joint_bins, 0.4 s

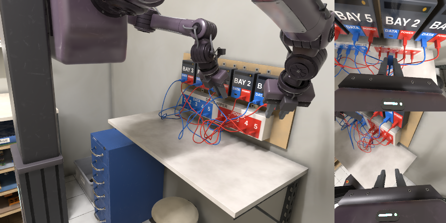R joints 74 98 -89 109 -42 18 60, 454 -393 240, 43 44 -79, 71 -70 0, 27. L joints 81 -4 -94 76 -76 -46 166, 551 -110 220, 62 0 -78, 0 -100 0, 15. Torso joints 860. Base. Camera -198 -737 453, 58 75 -31, 80 -59 5

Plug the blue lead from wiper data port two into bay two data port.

128 128 128 128 128 128 128 62 129 131 127 122 141 131 114 1 128 128 128 128
